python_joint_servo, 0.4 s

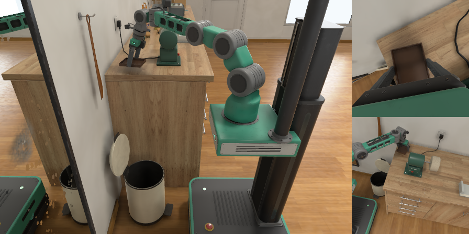R joints 46 38 33 21 -23 70 -9, 594 -452 962, 30 -11 -95, -24 -97 4, 99. Torso joints 455. Camera 343 914 1432, 0 -85 -53, -100 0 1
arm.servo_j([0.796, 0.661, 0.571, 0.370, -0.399, 1.216, -0.164])
arm.gripper.move(0.099)
torso.move(0.455)

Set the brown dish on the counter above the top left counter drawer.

arm.servo_j([0.828, 0.801, 0.472, 0.363, -0.461, 1.175, -0.094])
arm.gripper.move(0.090)
